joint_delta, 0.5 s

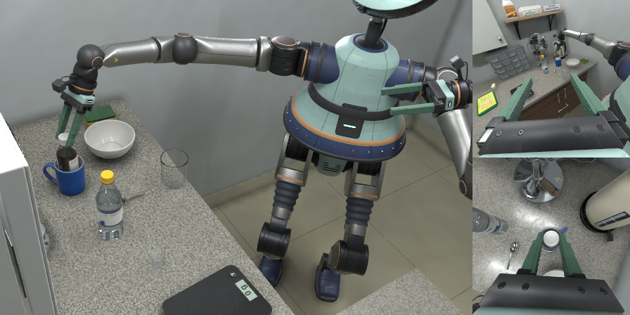R joints 95 76 -78 42 -98 75 -8, 447 -740 183, 40 -21 -89, -46 -89 0, 31. L joints 56 24 -1 136 -85 87 8, 314 54 409, 23 -95 -22, -97 -22 -7, 80. Torso joints 274. Camera 1458 -169 1135, -75 -9 -66, -20 97 10

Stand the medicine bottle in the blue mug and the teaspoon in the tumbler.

R420518490524554430510469 L499500501501500500500500
